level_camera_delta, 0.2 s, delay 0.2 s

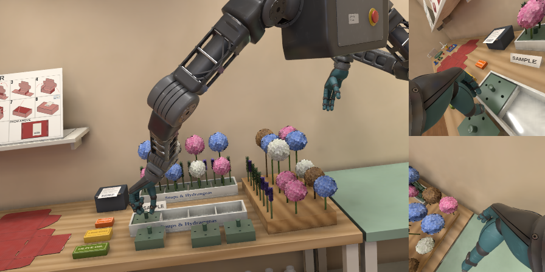R 487 277 1639, -19 84 -52, -20 48 85, 96, tips 15 -12 123, 21 106 124, 4 106 125, -13 107 122. L -261 526 1314, 1 100 0, 94 -1 -34, 25, tips 15 -27 125, 24 -66 125, 7 -67 125, -10 -41 66. Base. Camera 617, -2 21 98, 99 11 0

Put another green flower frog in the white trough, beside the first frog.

R500500500 L511511446500530499500t500500500r500500500 B500500500
